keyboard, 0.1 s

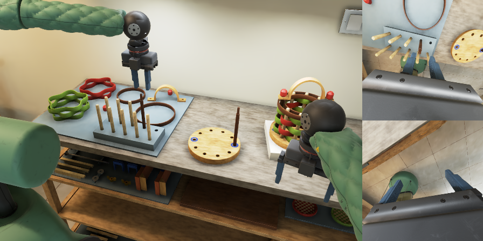R 300 579 540, 0 100 0, 85 0 -53, 110. L -142 495 942, 0 100 0, 94 0 -34, 34. Camera 718, -1 57 82, 100 1 0

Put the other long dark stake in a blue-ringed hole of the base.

L> a1 f3
